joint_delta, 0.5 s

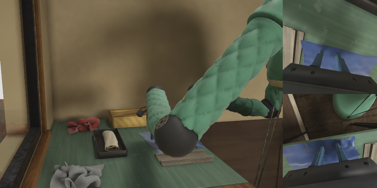R joints 15 23 -52 119 26 -107 9, 491 -8 37, 1 1 -100, -78 63 0, 37. L joints 27 39 -54 111 44 -95 -70, 608 166 37, 0 0 -100, 82 -57 0, 39. Torso joints 823. Base. Camera -20 1178 467, 56 -81 -18, -82 -57 1

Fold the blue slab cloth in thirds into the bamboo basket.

R493496496481491511507500 L492498493485490518495500 B500500500
